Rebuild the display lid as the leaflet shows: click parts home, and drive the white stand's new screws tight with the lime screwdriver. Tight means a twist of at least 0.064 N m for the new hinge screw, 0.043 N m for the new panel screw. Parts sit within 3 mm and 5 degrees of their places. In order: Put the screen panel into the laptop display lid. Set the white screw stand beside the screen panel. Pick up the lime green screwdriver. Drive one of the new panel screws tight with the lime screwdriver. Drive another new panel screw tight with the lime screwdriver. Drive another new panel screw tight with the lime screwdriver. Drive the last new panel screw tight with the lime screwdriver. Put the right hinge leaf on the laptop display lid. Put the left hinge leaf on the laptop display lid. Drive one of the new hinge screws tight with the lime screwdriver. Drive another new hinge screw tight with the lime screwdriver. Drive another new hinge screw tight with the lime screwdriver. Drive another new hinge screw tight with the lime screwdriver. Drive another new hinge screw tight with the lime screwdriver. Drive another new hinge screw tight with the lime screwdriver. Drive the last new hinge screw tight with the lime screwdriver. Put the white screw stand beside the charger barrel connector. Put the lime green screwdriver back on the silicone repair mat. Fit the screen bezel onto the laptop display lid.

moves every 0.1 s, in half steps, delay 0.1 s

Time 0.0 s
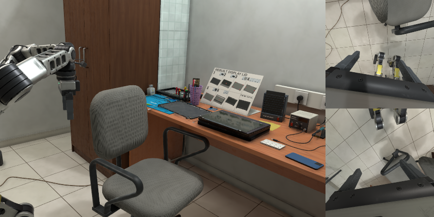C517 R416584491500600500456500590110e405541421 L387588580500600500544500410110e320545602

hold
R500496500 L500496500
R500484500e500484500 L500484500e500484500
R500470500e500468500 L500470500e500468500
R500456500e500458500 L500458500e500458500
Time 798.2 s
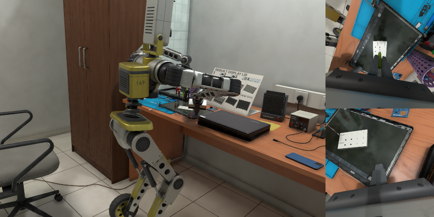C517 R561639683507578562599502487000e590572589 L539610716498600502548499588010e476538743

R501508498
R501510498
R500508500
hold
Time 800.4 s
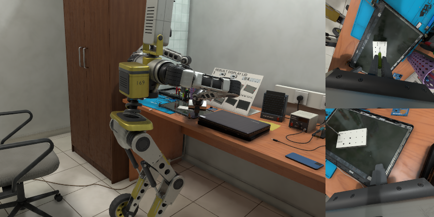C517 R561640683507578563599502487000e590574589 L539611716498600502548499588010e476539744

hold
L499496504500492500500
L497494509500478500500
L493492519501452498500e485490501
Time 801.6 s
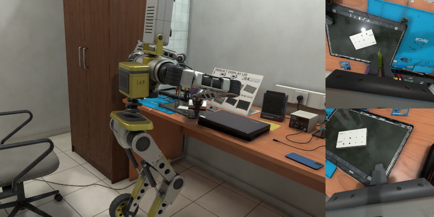C517 R561640683507578563599502487000e590574589 L532609732502600503418499557010e461541746

L482500544499388496500
L482500543498388493500
L482500544498388493500
L487500546498390493500
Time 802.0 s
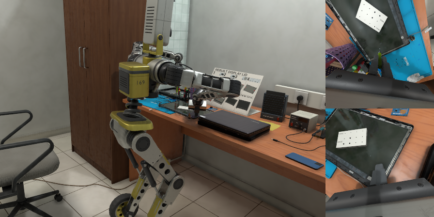C517 R561640683507578563599502487000e590574589 L528609743504600504406505467010e455544746

L496500547498390495500
L516504557496392494500
L537508562496398494500
L547512558498416495500
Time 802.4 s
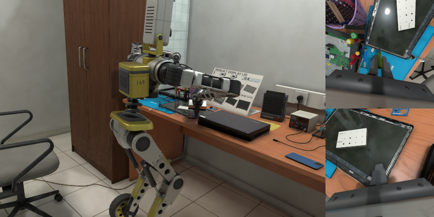C517 R561640683507578563599502487000e590574589 L530610754504600504450506413010e457545747

L547514547499438496500
L531514531499464497500
L514512514500484500500
hold
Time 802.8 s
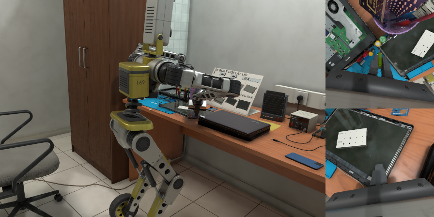C517 R561640683507578563599502487000e590574589 L538613762504600504488505401010e465545747

hold
hold
hold
hold
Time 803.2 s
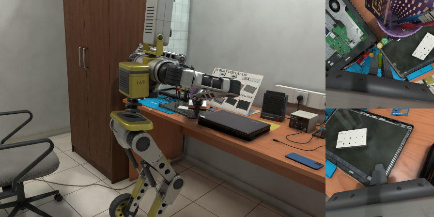C517 R561640683507578563599502487000e590574589 L538613762504600505489506401010e466545747

hold
hold
hold
hold
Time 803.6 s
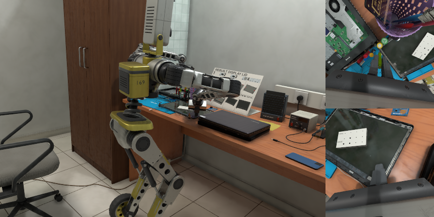C517 R561640683507578563599502487000e590574589 L538613762504600505489506401010e466545747

hold
hold
hold
hold
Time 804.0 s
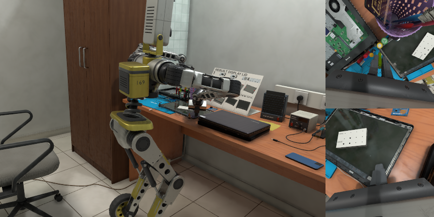C517 R561640683507578563599502487000e590574589 L538613762504600505489506401010e465545747

hold
hold
hold
hold
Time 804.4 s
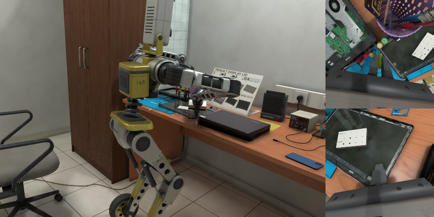C517 R561640683507578563599502487000e590574589 L538613762504600505489506401010e466545747

hold
hold
hold
hold
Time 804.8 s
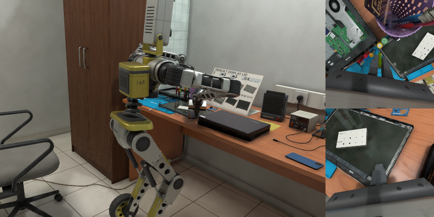C517 R561640683507578563599502487000e590574589 L538613762504600505489506401010e466545747

hold
hold
hold
hold
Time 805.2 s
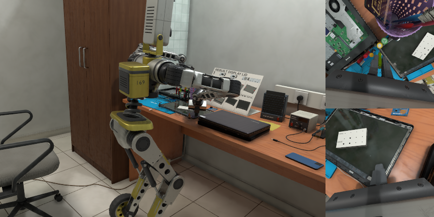C517 R561640683507578563599502487000e590574589 L538613762504600505489506401010e466545747

hold
hold
hold
hold
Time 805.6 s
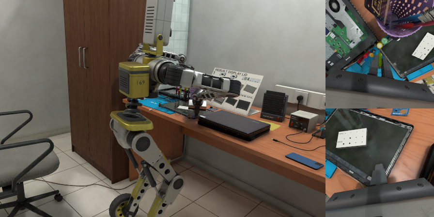C517 R561640683507578563599502487000e590574589 L538613762504600505489506401010e466545747

hold
hold
hold
hold
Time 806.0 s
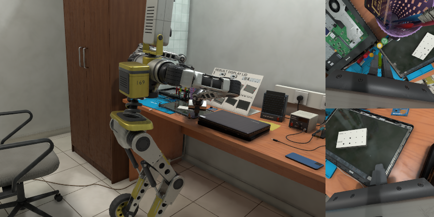C517 R561640683507578563599502487000e590574589 L538613762504600505489506401010e466545747

L502506501
L504510501
L504512501
L502512501
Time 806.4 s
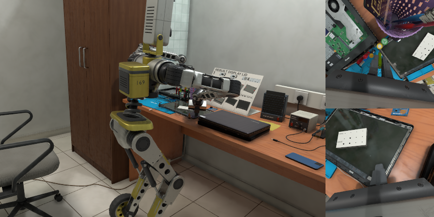C517 R561640683507578563599502487000e590574589 L538614762504600505489505401010e466546747

hold
L499502502
L499500502499500497500
hold
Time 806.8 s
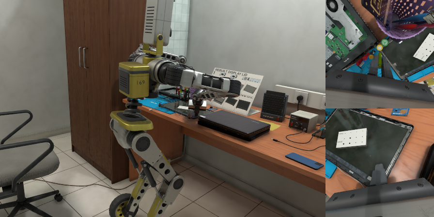C517 R561640683507578563599502487000e590574589 L538616763504600505489506401010e466546747

L498502499500500500500
L501502498
L500502500
hold
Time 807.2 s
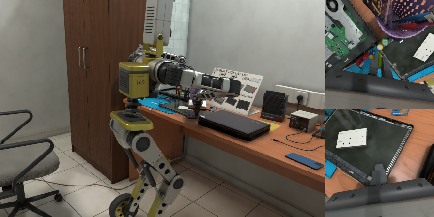C517 R561640683507578563599502487000e590574589 L538616763505600505489505401010e466546747

hold
hold
L500502500
L500504500
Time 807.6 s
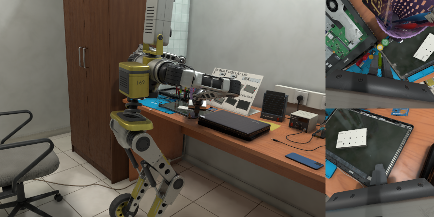C517 R561640683507578563599502487000e590574589 L538616763505600505489505401010e466546747

hold
L500502500
hold
L500502500
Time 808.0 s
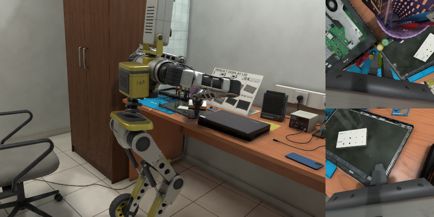C517 R561640683507578563599502487000e590574589 L538616763505600505489505401010e466546747

hold
hold
L500502500501546503500e503496499
L500504500504592506500
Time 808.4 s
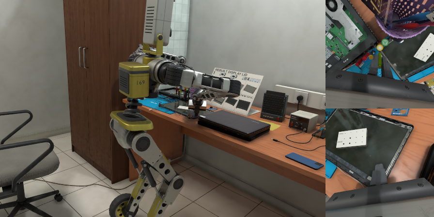C517 R561640683507578563599502487000e590574589 L538616763505600505476506403010e466546747

L500504500504610506500
L500502500505612504500
L500502500505612504500
L501502498505612504500e500498500
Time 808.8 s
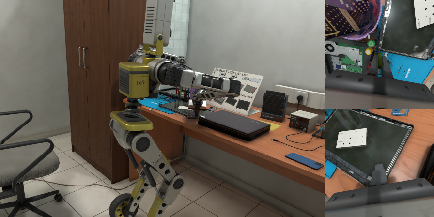C517 R561640683507578563599502487000e590574589 L538617762505600505412506452010e466548747

L500502500505612504500
L500502500507612505500
L500502500506612506500
L499502502504612506500
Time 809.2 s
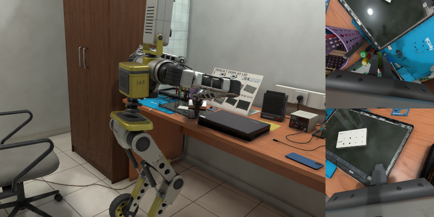C517 R561640683507578563599502487000e590574589 L538617762505600505406503534010e466548747

L499502502504610506500
L497502501505610504500e496502501
L497502501505612504500
L499502502505612504500
